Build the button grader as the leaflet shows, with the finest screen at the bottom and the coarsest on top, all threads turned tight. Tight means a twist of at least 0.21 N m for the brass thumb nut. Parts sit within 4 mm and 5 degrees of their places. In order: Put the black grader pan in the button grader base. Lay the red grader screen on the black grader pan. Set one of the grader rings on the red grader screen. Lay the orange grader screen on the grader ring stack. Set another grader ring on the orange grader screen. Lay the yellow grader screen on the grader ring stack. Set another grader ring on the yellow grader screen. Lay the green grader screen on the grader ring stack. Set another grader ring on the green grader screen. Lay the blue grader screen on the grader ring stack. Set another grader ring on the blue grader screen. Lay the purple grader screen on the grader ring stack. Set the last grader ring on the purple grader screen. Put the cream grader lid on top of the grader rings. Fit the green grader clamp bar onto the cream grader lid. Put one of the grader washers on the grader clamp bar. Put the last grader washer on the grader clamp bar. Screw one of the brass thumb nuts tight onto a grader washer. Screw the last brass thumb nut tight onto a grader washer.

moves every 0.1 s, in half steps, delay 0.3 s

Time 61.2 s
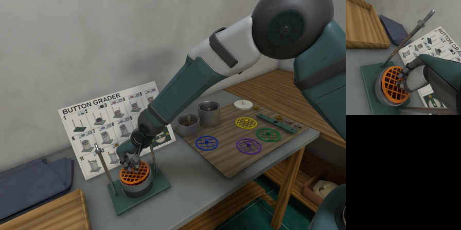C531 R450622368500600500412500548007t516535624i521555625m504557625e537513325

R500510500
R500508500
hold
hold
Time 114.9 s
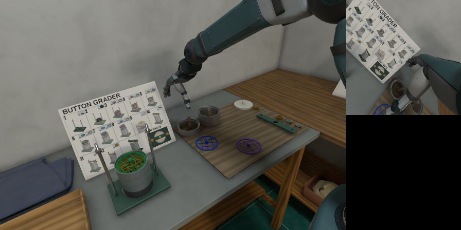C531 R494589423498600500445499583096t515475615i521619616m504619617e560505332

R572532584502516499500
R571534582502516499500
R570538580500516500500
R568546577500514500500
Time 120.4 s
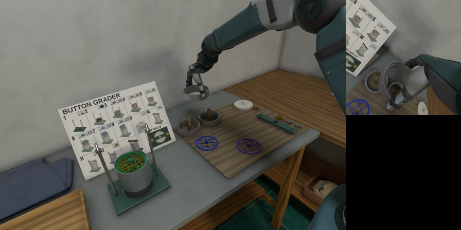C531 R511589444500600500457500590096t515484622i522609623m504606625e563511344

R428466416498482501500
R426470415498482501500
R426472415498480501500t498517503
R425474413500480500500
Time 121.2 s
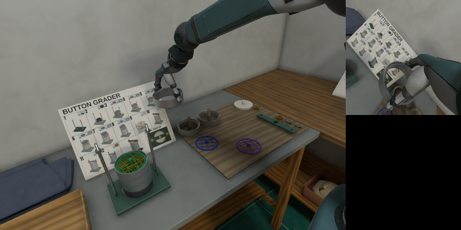C531 R483576409500600501434500575096t515485622i522610623m504606625e561502326

R424482412500478500500
R426488411500478500500
R426494411498480501500t498515502m501486501
R431504417498482501500
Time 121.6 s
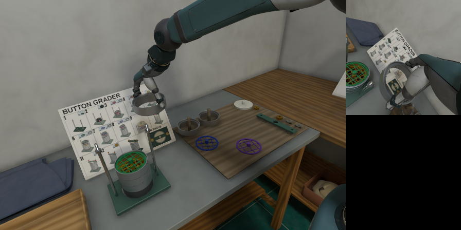C531 R468572392500600500424500564096t515485622i522610623m504606625e559501321

R438516427500482500500
R457530449500488500500
R475544470500494500500
R489566485
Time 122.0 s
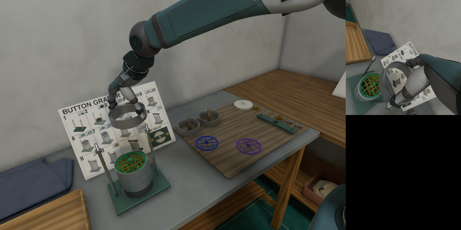C531 R454572375500600500415500553096t515486622i522610622m504607625e555502317

R497586493t497513502i498482505
R499598498
R500596500500500500500
R500576500
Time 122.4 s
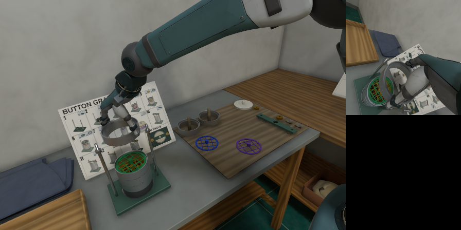C531 R449583369500600500413500549096t515486622i522610622m504607625e550503317

R502550499m502485501
R502524499
R500508500
R500502500
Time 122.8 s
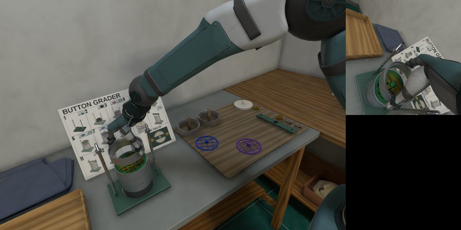C531 R449601369500600500413501549096t515486622i521610623m504607625e545507320

hold
hold
hold
R500500500
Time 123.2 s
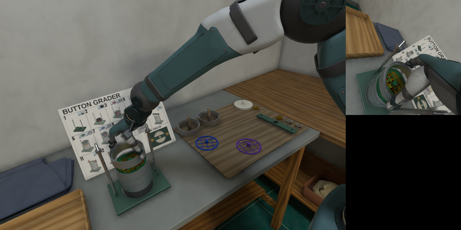C531 R449603369500600500413500549096t515486622i521610623m504607625e544508321

R502504499t497512502i498482505m501485502
R503508501
R503510501
R502510499
R502510499
R502508499
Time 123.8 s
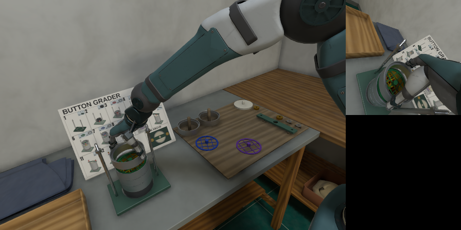C531 R449604369500600500413500549096t515485622i521610623m504607625e544508321

R500508500
R500508500
R500510500
R500508500
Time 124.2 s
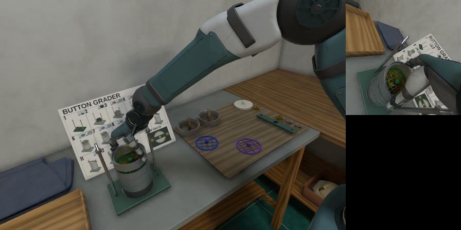C531 R450606369500600500413500549096t515485622i521610623m504607625e543508321

hold
hold
Rt498508502i499486505m501488502
Rt499503501i500495502m500496501
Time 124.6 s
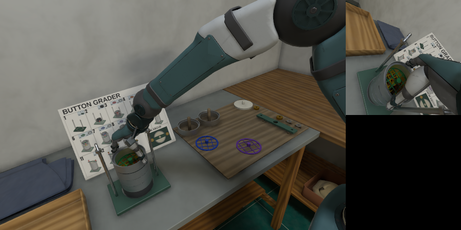C531 R450608369500600500413500549096t515485622i521610623m504607625e542509322

Rt500499500i500501499m500501499
Rt500499500i500504498m500504498
Rt501498499i500506496m500506496
Rt501491494i500513490m500511492
Rt500490493i500507494m500510493
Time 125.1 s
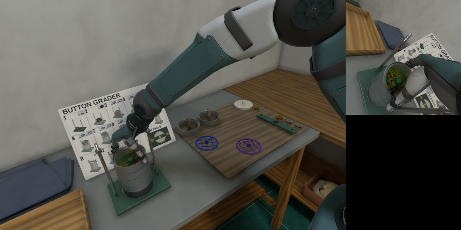C531 R450608369500600500413500549096t514482621i522610623m504607626e542509322

Rt499495496i500501499m500505497
R501498502t500501499
R501480502t500503501
R503458501
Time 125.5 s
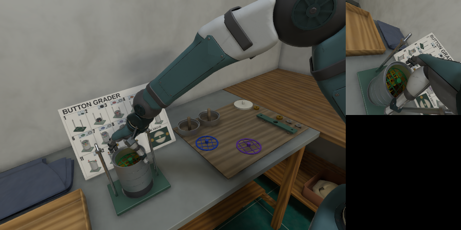C531 R450608369500600500413500549096t515475616i522620615m504617618e542509322

R508436503500502500500t500501501
R516428510500504500500t500502502i500494504m500494504
R533436524500508500500t500511506i500488507m500488507
R551454540500512500500t500511506i500488507m500488506
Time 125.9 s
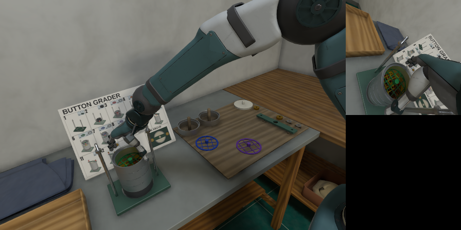C531 R450604369500600500413500549096t515476616i522617617m504618618e544508321

R572476555500516500500t500509505i500487505m500488504
R584492563500518500500t500505502i500488502m500489501
R590506566500520500500t500512502i500490501m500487500
R591518568500520500500i500489500m500488500
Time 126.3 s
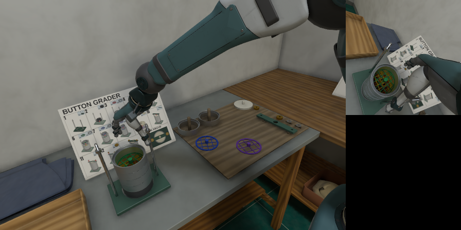C531 R456591374500600500415500553096t515484621i522608623m504608624e551503319

R591526568499522498500t500507501i500489500m500488500
R588530567500522500500t500512500i500489500m500488500
R587532565500522500500t500512500i500489500m500488500
R587536565502520499500t500511500i500488500m500488500
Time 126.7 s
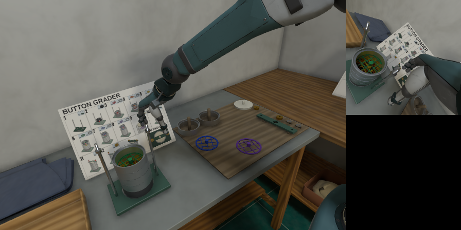C531 R473592387500600500424500565083t515496624i521593626m504593625e559501320

R587540565501520497500t500511500i500488500m500488500
R587544564500520500500t500511500i500494500m500495500
R584550563500522500500t500511500i500495500m500495500
R580556560500520500500t500506500i500499500m500499500
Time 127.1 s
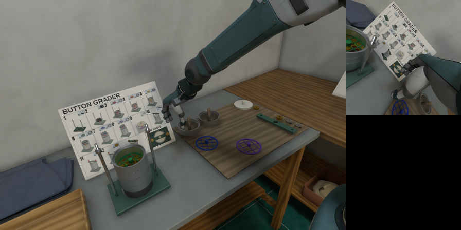C531 R491599400500600500435500576056t515508624i521579626m504578625e562501323

R576566555502518499500t501502499i500494499m500496499
R569574550502516499500t500503500i500499500m500499500
R555582538500512500500t501505499i500496499m500498499
R539584528500508500500t501512498i499493498m500497499
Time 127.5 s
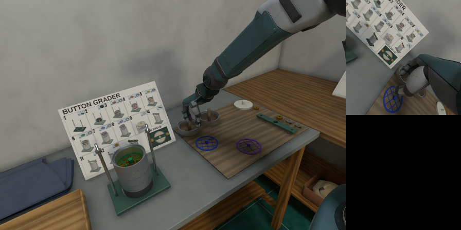C531 R507609412500600500447500585036t515520624i521571626m504571625e564503330

R523570516500504500500t500502500i500499500m500499500
R510550507t500506499i500498500m500498500
R503526501t499496501i500505501m500502501
R502510499500500500500
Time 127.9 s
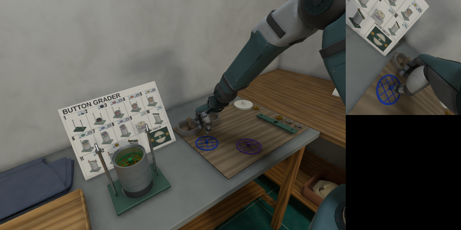C531 R518625420500600500455500589027t516526623i521566624m504568624e562509342

hold
hold
R501516502
R501532502t500504500i500496500m500496500
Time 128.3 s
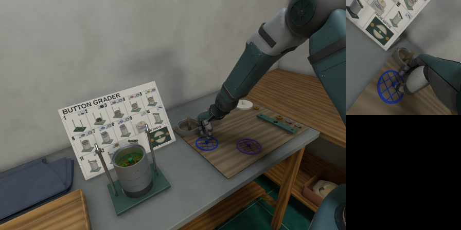C531 R519632421500600500456500590027t515526624i521568625m504568625e561512346

R501540502t500503500i500499500m500499500
R502536499t500504500i500497500m500497500
R502522499t500503500
Rt500501500m500498500
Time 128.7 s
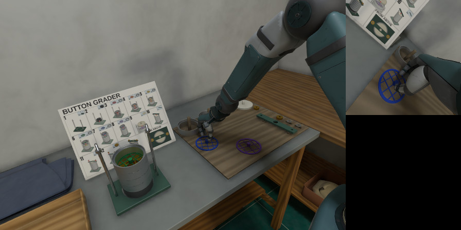C531 R520636421500600500456500590028t515525624i521568625m504568625e560514348

R500500500t500503499i500498499
Rt500503500i500496500m500495500
hold
Rt500502501m500495500
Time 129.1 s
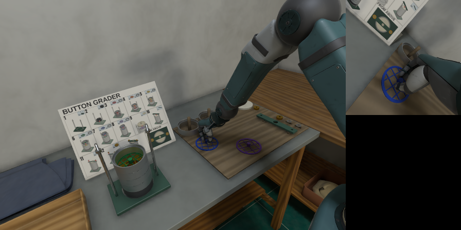C531 R520641421500600500456500590021t515529624i521565625m504565625e559517350

Rt500503500i500496500m500495500
Rt500504500i500496500m500495500
Rt500504500i500496500m500495500
Rt500499500i500496500m500500499
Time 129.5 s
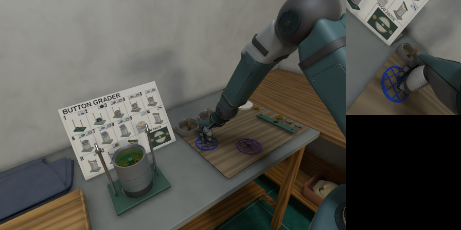C531 R520641421500600500456500590014t515532624i521561625m504560625e559517350

Rt500502499i500499499m500499499
Rt500508498i500497499m500497499
Rt501513496i500495498m500496499
Rt501510498i500496499
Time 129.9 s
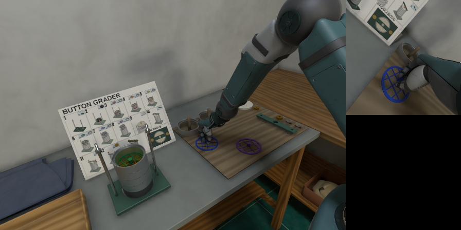C531 R520640421500600500456500590010t515533625i521558626m504557625e559517350

Rt500509497i500495498m500496498
hold
hold
R500480500
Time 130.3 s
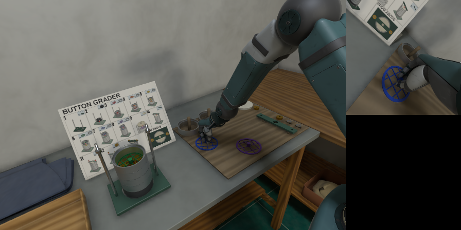C531 R520640421500600500456500590008t516535624i521558625m504557626e559517350

R497458499
R490430493500498500500
R482412489500496500500
R468402484500492500500
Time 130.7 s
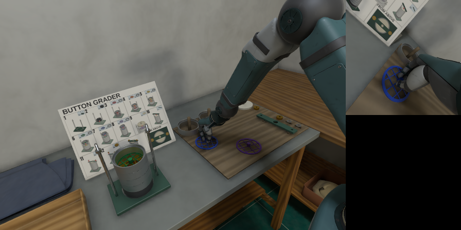C531 R520638421500600500456500590007t515535624i522558625m504557625e559516350

R457402482500490500500
R443408482500488500500
R431414483500486500500
R419422487500486500500
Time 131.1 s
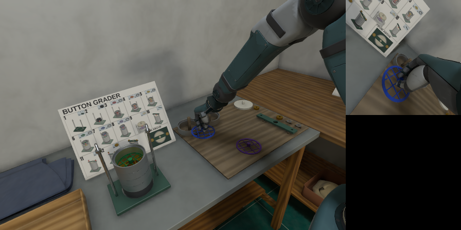C531 R515620419500600500452500588007t515535624i522558625m504557625e562508340

R414428489498486501500
R408434487500484500500
R405438484500484500500
R404442478500484500500
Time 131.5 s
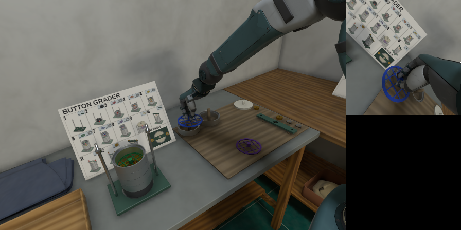C531 R501603416500600500444500583007t515535624i522558625m504557625e562504332

R406444468500484500500
R411446455500482500500
R417446444501482502500
R429446431501482502500
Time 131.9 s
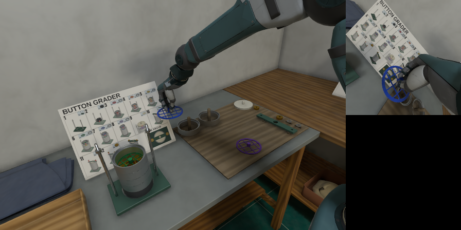C531 R482590412501600500435500576007t515535624i522558625m504557625e558505330

R439448420500482500500
R450448411498482501500
R458452405498484501500
R463462405498482501500t501510497i499493498m501495498
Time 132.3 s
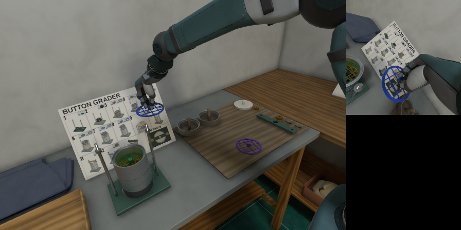C531 R466578400500600501425500567007t515535624i522558625m504557625e554505327

R465476408500482500500t501511497
R462502423500484500500t501510497
R463526438500488500500t500509497i499495498m500496498
R465560457498490501500
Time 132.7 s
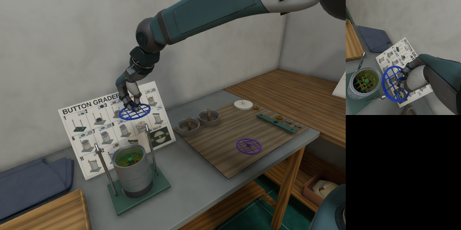C531 R458570381500600500418500557007t515535624i521557625m504557625e555502319

R471586471
R482598484500496500500t500508498m501496499
R492596493500498500500
R498576496
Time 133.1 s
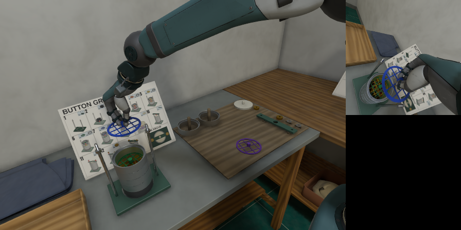C531 R451577370500600500413500549007t515535624i521557625m504556625e553502316

R501550497
R502526499
R500510500
Rt501510497m500496498
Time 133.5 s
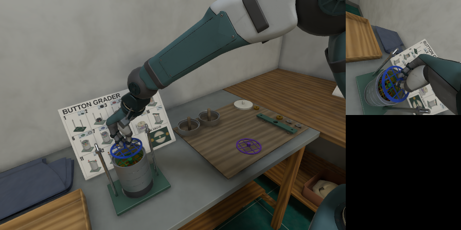C531 R449595369500600500413500548008t515535624i521557625m504557626e547505319

hold
hold
R500502500
R500508500502496499500
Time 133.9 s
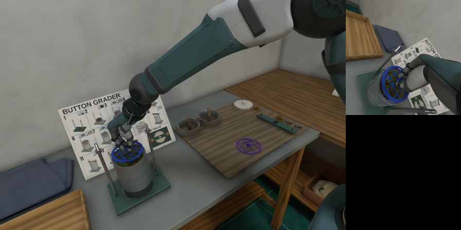C531 R449597369500600500413500548007t515535624i521557625m504556626e546506320

R500512500504494498500
R500512500504494498500
R500510500
R500510500
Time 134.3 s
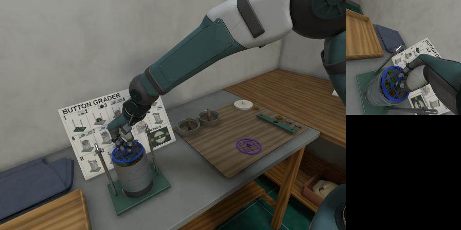C531 R449598369501600501412500547007t515535624i521557625m504556626e546506320

R500512500
R502512499
R502512499
R500510500
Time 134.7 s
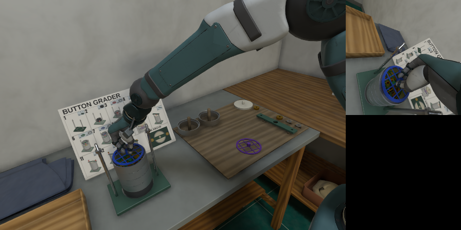C531 R449601369501600502411500545007t515535624i521557625m504556626e545507320

hold
R501502502
hold
hold
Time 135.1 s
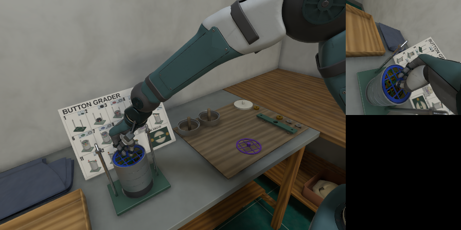C531 R449603369501600502411500545007t515535624i521557625m504556626e544507321

Rt500507498i500496499m500497499
Rt500502500i500499500m500499500
Rt500498500i500502500m500502500
Rt500496500i500504500m500504500
Rt500494500i500507500m500509500
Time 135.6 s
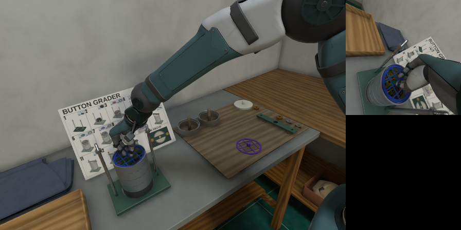C531 R449603369501600502411500545008t515535624i521558625m504557626e544508321

Rt500493500i500508500m500509499
Rt500496500i500504500
Rm500502500
R500494500
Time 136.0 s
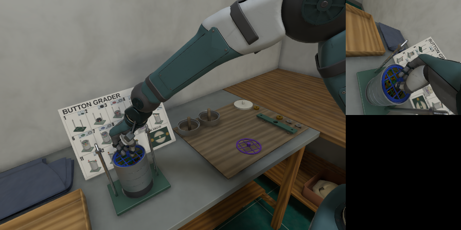C531 R449603369501600502411500545019t515530625i521563625m504563626e544508321

R500474500
R501452502t500492500i500509500m500508500
R508432512500502500500t500480500i500521500m500520500
R516424526500506500500t500470500i500531500m500526500
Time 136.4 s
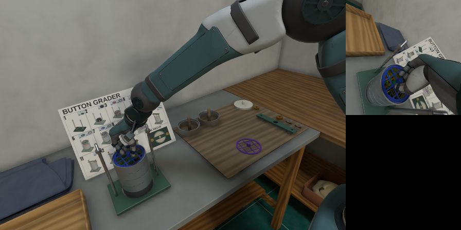C531 R449602369501600502411500545025t515527624i521566625m504567626e544507321

R530432546500510500500t500468498i500534497m500530499
R543452564500516500500t500468493i500533491m500530494
R553474581500520500500t498478492i500521491
R559492590500522500500t498486493m500515493
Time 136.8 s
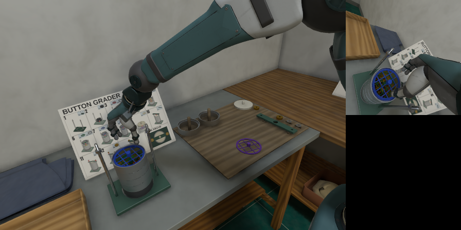C531 R452589372501600502412500548072t515504625i521592626m504589626e549505319

R561504595500522500500t497494496m500508496
R561514595500522500500
R563520594500522500500t502499499
R563522594500520500500
